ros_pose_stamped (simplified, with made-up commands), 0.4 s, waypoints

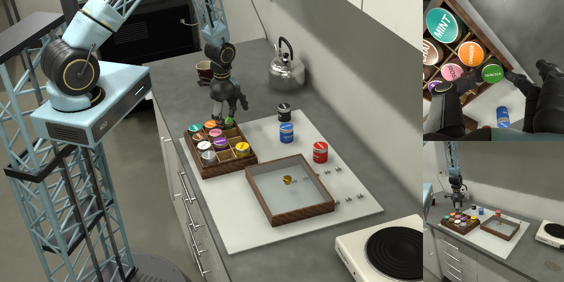R 316 461 88, -1 3 -100, 9 100 3, 50, tips 0 -39 176, 30 96 175, 0 35 178, -30 96 176. Base. Camera 1079 -1110 1204, -39 72 -57, 91 41 -10
pose: {position: {x: 0.3162, y: 0.4606, z: 0.0881}, orientation: {x: -0.046, y: -0.999, z: -0.015, w: 0.007}}
gripper: {position: 0.0504}
thumb: {thumb_x: 0.0000, thumb_y: -0.0387, thumb_z: 0.1756}
index: {index_x: 0.0303, index_y: 0.0959, index_z: 0.1750}
middle: {middle_x: 0.0000, middle_y: 0.0349, middle_z: 0.1776}
ring: {ring_x: -0.0303, ring_y: 0.0962, ring_z: 0.1758}
base: {forward: 0.0000, left: 0.0000, turn_left: 0.000}

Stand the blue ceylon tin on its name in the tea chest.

pose: {position: {x: 0.3506, y: 0.4655, z: 0.1175}, orientation: {x: -0.056, y: -0.998, z: -0.016, w: 0.007}}
gripper: {position: 0.0673}
thumb: {thumb_x: 0.0000, thumb_y: -0.0463, thumb_z: 0.1756}
index: {index_x: 0.0303, index_y: 0.1182, index_z: 0.1620}
middle: {middle_x: 0.0000, middle_y: 0.0447, middle_z: 0.1776}
ring: {ring_x: -0.0303, ring_y: 0.1223, ring_z: 0.1592}
